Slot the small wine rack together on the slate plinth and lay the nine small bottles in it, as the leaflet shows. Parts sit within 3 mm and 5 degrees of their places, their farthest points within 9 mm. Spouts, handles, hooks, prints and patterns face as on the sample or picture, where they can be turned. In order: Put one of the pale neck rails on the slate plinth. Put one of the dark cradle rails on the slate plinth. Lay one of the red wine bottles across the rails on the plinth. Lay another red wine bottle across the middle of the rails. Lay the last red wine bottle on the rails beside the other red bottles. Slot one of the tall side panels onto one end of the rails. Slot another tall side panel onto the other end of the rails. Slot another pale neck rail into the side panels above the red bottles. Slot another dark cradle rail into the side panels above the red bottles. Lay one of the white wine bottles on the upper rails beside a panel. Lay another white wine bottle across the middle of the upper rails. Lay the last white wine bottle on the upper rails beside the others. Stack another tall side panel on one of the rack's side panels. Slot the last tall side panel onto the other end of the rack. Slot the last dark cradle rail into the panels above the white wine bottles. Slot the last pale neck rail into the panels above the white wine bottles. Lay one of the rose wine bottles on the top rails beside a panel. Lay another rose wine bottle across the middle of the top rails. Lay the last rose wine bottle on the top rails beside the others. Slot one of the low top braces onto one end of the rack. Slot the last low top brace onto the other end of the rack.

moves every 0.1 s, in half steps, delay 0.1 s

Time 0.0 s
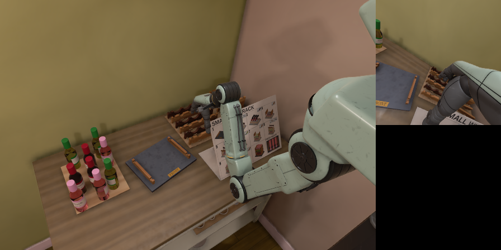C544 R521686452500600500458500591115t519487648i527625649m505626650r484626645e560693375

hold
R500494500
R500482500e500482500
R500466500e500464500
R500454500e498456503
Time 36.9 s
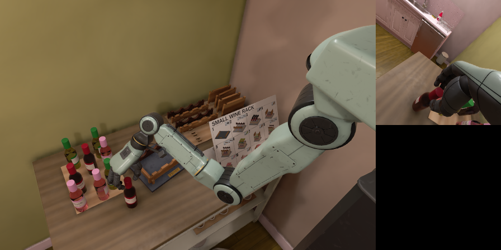C544 R450709387500600500417500445039t519527648i531584650m508585650r487550576e542679365

hold
hold
R500488500t500498500i499502500m500502500
R499476504497504501500t500495500i499506500m500505500
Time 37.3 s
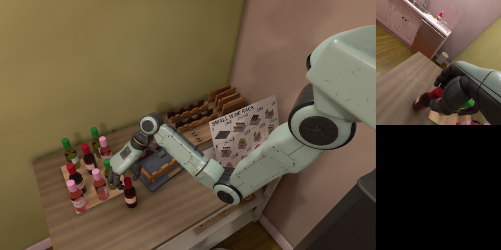C544 R450709387500600500417500445038t519527649i531584650m508585650r487548579e542679365

R496478509489510502500t500492500i500509500m500508500
R495486514482516502500t500491500i500509500m500509500
R495492518476520500500
R495494521474522499500
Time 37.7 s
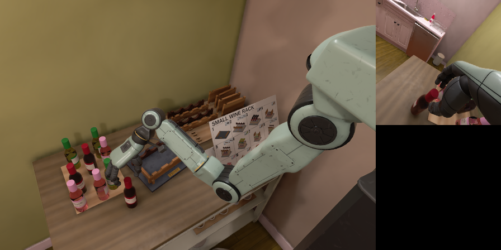C544 R450705388499599490412494453056t519519649i531594650m508594650r487548579e542678367

R496496524474522502500
R499500526474522502500
R502504526474522499500
R505506525474522499500
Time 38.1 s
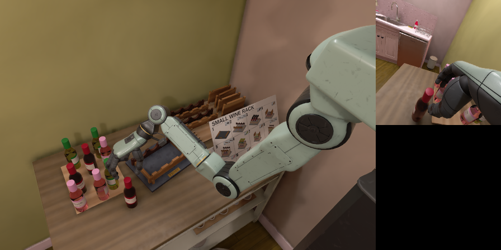C544 R449704393495595470405486471060t519517649i531595650m508596650r487548579e543678371

R509510526476522500500
R512514525474522499500
R515518520474520499500
R516522518475520498500
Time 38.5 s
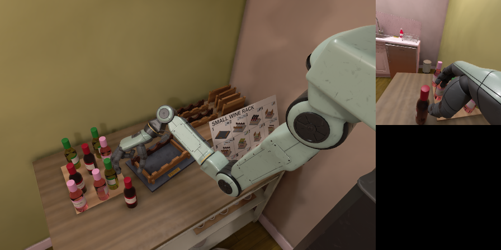C544 R451706398489587452402483491060t519517649i531595650m508596650r487548579e545678373

R518526517473520496500
R516528518473520496500
R516532518473520496500
R516532516472520495500
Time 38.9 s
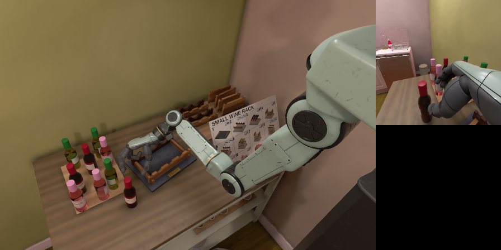C544 R454712401482576437402485510060t519517649i531595650m508596650r487548579e549679373

R514532515472520495500
R514532512473518496500
R512532511475518495500
R510530507475518495500
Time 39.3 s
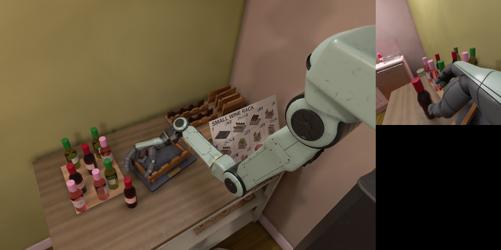C544 R457718404474561425404492526060t519517649i531595650m508596650r487548579e552679373

R508524506479516495500
R504518501483512496500
R498514492491508499500
R494512484
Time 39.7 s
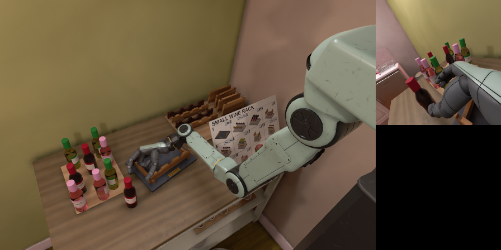C544 R458723404468550420407500537060t519517649i531595650m508596650r487548579e553680373

R495508487
hold
hold
hold
R493506488
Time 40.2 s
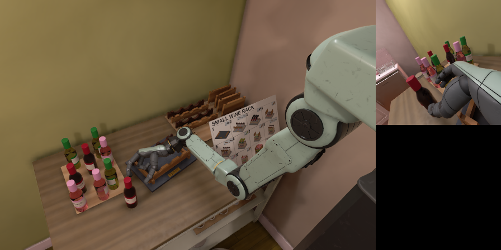C544 R457724402467550420408500538060t519517649i531595650m508596650r487548579e554680371

R485514473
R483520464
R483522464
R486522464
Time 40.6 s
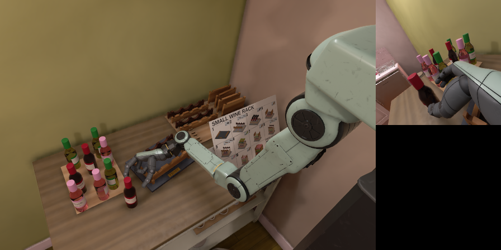C544 R454727397467550420407500538060t519517649i531595650m508596650r487548579e554681369

R486522464
R487520469
R491514477
R496508488
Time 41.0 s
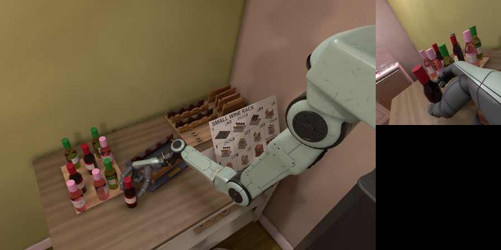C544 R451732389467550420407500538060t519517649i531595650m508596650r487548579e554681366

hold
hold
Rt500504500i500499501m500498500
Rt500508500i500495501m500495500
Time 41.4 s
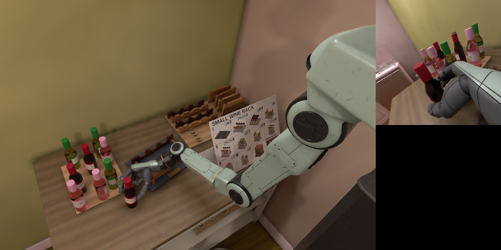C544 R451733388467550420408500538060t519517649i531595650m508596650r487548579e554682365

Rt500511500i500492500m500491500
Rt500511500i500489500m500490500
Rt500510500i500489500m500489500
Rt501504499i500498499m500498499
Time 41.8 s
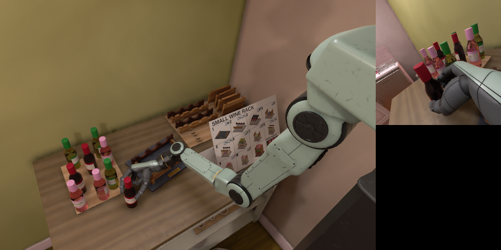C544 R451733388467550420408500538043t519526649i531587650m508588650r487548579e554682365

Rt502518495i499494498m499493497r500501497
Rt503532490i498488496m499488495r500500496
R500498500t503534489i498485496m499485494
R500488500t503534489i498482496m500482494r500500497
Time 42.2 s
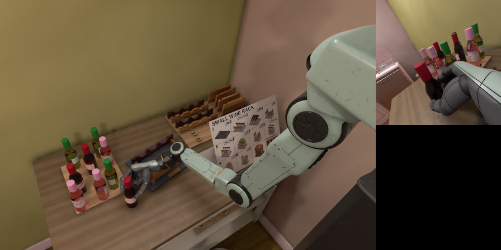C544 R451733388467550420408500538040t520528648i530586650m508587650r487549576e554682365

R500476500r500500497
R500468500r500500497
R500464500i499483496r500501497
R500468500r500501497
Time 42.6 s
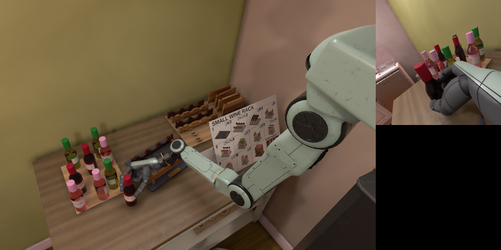C544 R451728388467550420408500538039t519528649i530586650m508587649r487548573e555682364

R500478500
Rr500501497
R499496502
hold
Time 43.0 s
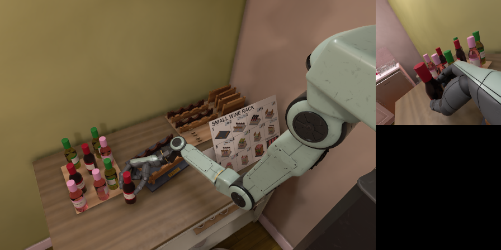C544 R450725388467550420408500538039t519528649i531586650m509587650r487550569e556682363

R502496501r500502499
hold
hold
R501490503503498502500
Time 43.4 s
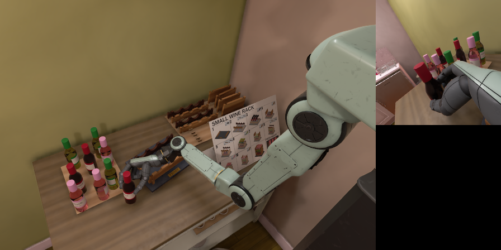C544 R450724388467550420408500538039t519528649i531586650m509587650r487552568e556682363

R501482506509494501500
R504478512518490502500
R505478521524488504500
R506480526528484502500
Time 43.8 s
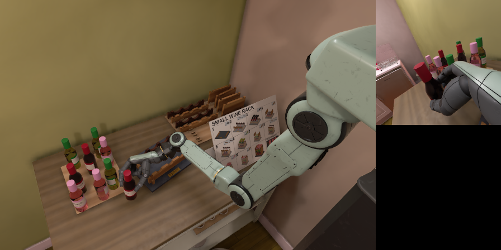C544 R451721390470557424406495533039t519528649i531586650m509587650r487552568e556682364

R509482530530482501500
R509484533531484504500
R511488534531484504500
R514488536532484503500
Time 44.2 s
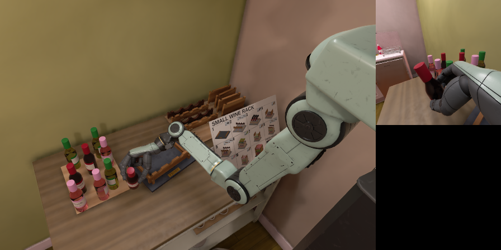C544 R453719398478574436403487519039t519528649i531586650m509587650r487552568e553681368

R516488537533484501500
R516492537532482500500
R517494538530482501500
R522494539532482500500
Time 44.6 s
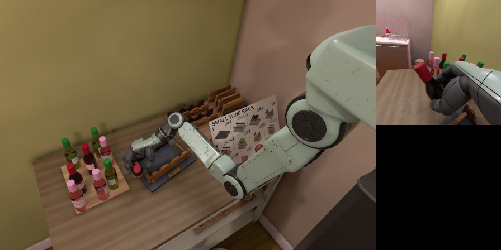C544 R457718407484587454401483502039t519528649i531586650m509587650r487552568e551680371

R525494539531482497500
R526494540530482499500
R526496540530482499500t505534489
R526496540531482497500
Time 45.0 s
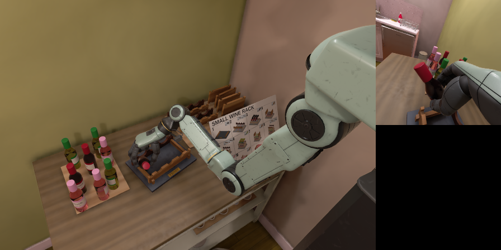C544 R463717417490596474402485484039t519528649i531586650m509587650r487552568e550679374

R528496541531482497500
R528498541531482497500
R529498539529480496500
R529498539531480494500
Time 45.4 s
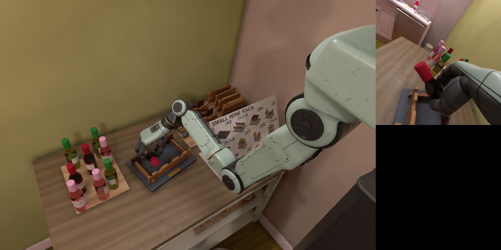C544 R469718427494600497406493468039t520528649i531586650m509587650r487552568e550678375

R528498541531482494500
R528500541529482496500
R528502541529480496500
R528504541531480494500
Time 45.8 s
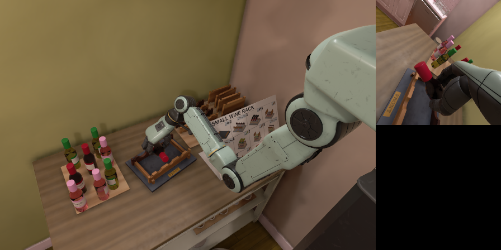C544 R475718437496598519412506454039t521528649i531586650m509587649r487552568e550678376

R528504541531482494500
R528506541529482496500
R527508538529480496500
R526508537531480494500
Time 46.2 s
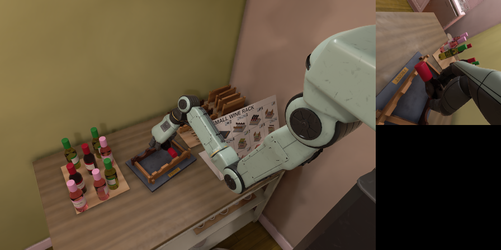C544 R482719447495591541420520444039t521528649i531586650m509587649r487552568e552679376

R524510536531480494500
R521514529528482495500t502534489
R517518521523484494500
R511524512517490497500
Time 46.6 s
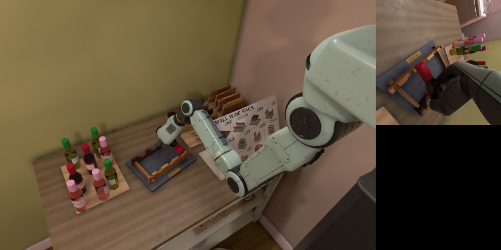C544 R487722456491581558430537439039t521528649i531586650m509587649r487552568e554680373

R505532506508494498500
R502532501504498498500
R500524500
R499514497
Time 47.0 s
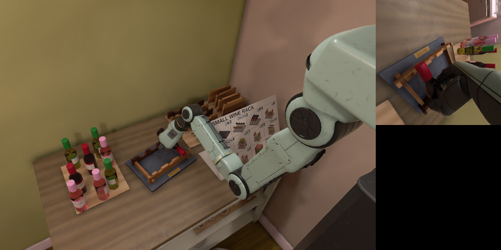C544 R487729457490577563433542438039t521528649i531586650m509587650r487552568e556681371

hold
hold
hold
hold
R498508499500496500500
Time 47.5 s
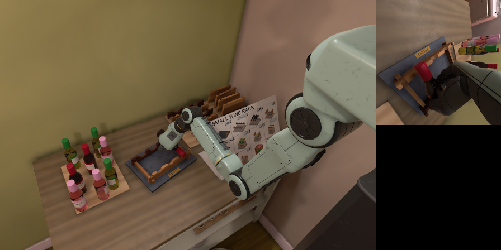C544 R487730457490577563433542439039t521528649i531586650m509587650r487552568e556681371

R498516499498494499500
R501516498t501533489m499483495
R500512500
R501512498
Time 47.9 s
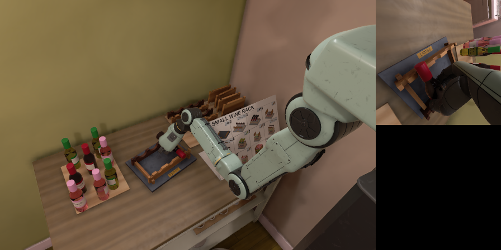C544 R487734457489578562435541436039t520528649i531586650m509587650r487552568e556680371

R501506498
R501504498
R500504500
hold
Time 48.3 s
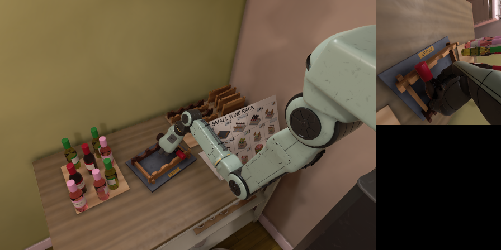C544 R487736457489578562435542436039t520528649i531586650m509587650r487552568e556681371

hold
R499500497
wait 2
R500502500t501526493i498487497m499487496
R500500500t500509498i499496499m500495499
Rt500499500i500501500m501500500
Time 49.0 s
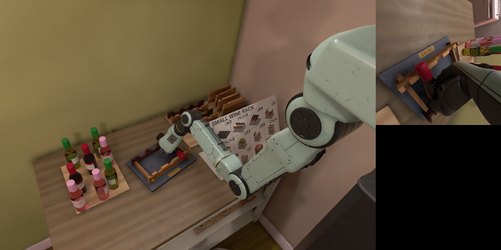C544 R487736457489578562435542437040t520528649i531586650m508587650r487552568e556681371

Rm500501500
Ri500501500m500501500
Rt500500499i500501500m500501500
Rt500498500i500503500m500503500
Rt500493500i500507500m500507500r500498503
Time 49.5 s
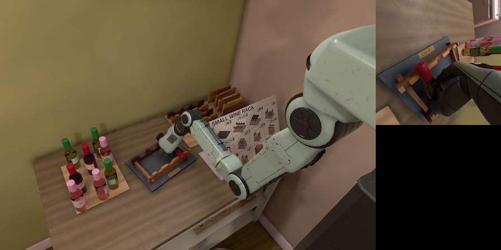C544 R487736457489578562435542436044t520525649i531588650m509589650r487552568e556681371

Ri500505500r500497507
Rt500496500i500502500m500502500r500497508
R501498498m500498500r500498507
R502486489t500501500r500499505
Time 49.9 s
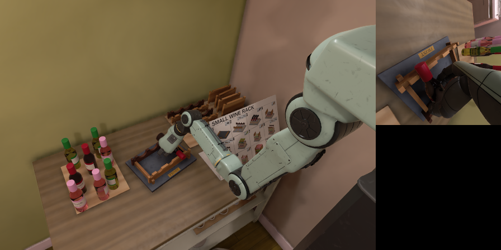C544 R487736457489578562435542436056t520519649i531593650m509595650r487549574e556681371

R503472478t500503500i500498500r500500504
R500462468t500505500i500495500m500496500
R491456463496502499500i500495500m500494500
R466448465487508501500t500504500i500495500m500494500
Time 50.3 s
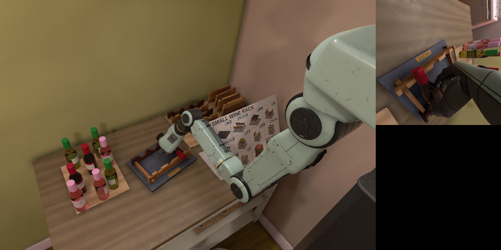C544 R487731453489578562435542437051t520521649i531591650m509592650r487548580e557681368

R439446468481512504500t500504500i500496500m500495500
R420446472478514504500
R411448474477514501500m500498499
R409450474477514501500t500507499i499496500m499496499r500500497
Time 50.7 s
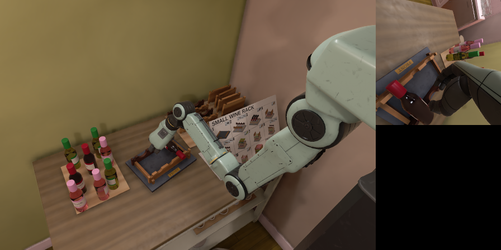C544 R476719445492585553429532437040t520526649i531585650m509585650r487549580e551680372

R409450474479514503500t500501500i499500500m499500500r500499500
R410452475481514504500i500501500m500501500r500500501
R409452477479514505500
R408454479479514505500
